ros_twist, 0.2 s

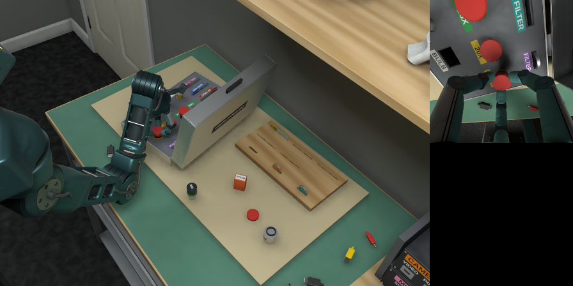R 464 255 940, 1 0 -100, -54 -84 0, 28, tips 0 -21 152, 19 11 152, -20 12 152. Base. Camera 92 -593 1900, 38 55 -75, 83 -55 1

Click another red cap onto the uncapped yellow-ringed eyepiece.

twist: {linear: {x: 0.000, y: 0.000, z: -0.021}, angular: {x: 0.00, y: 0.00, z: 0.00}}
gripper: {position: 0.013}
thumb: {thumb_x: 0.000, thumb_y: 0.000, thumb_z: 0.000}
index: {index_x: 0.000, index_y: 0.000, index_z: 0.000}
middle: {middle_x: 0.000, middle_y: 0.000, middle_z: 0.000}
cmd_vel: {linear: {x: 0.000, y: 0.000}, angular: {z: 0.00}}
